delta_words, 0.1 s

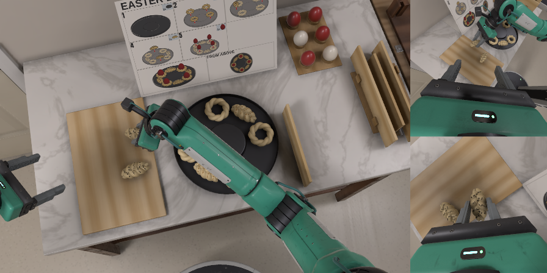R -194 1083 368, -50 86 12, 24 0 97, 38. L -351 872 206, 54 68 50, 68 0 -74, 81. Base. Camera 1149, -1 95 32, 100 1 0

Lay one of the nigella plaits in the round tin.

R right 14 up 2 away 6 cw 10 close 3 L right 0 B500500500
